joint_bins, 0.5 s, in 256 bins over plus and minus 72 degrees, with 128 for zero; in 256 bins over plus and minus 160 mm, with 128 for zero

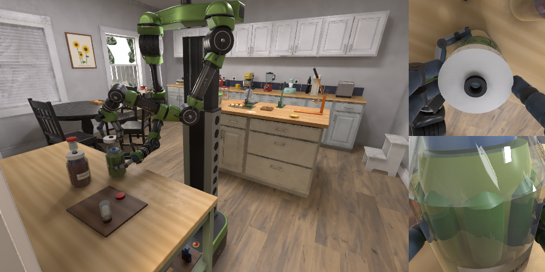R joints -31 -23 82 -139 -30 -119, 450 -184 929, 86 -48 -17, -49 -87 0, 81, tips 0 -46 145, 12 51 147, -12 53 146. L joints -44 18 98 17 -79 153, 452 -178 1080, 4 1 -100, 29 -96 0, 66, tips 0 41 145, 12 -41 147, -12 -42 147. Torso joints 793. Base. Camera 998 704 1438, -80 -49 -35, -52 85 1

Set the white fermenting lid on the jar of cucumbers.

128 128 128 128 128 128 135 128 128 128 128 128 128 128 128 128 127 128 127 126 129 131 103 128 128 128 128 128 128 128 128 128 128 128 128 128
